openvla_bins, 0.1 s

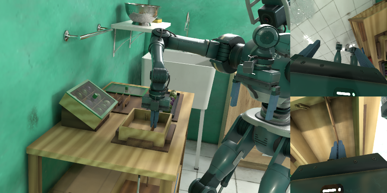R 36 116 1355, -9 95 30, 98 14 -16, 2. L 306 35 946, -9 95 30, -61 -29 74, 110. Base. Camera 1318, 9 -95 -30

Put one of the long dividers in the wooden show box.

128 129 128 128 128 128 0 128 128 128 128 128 128 255 128 128 128
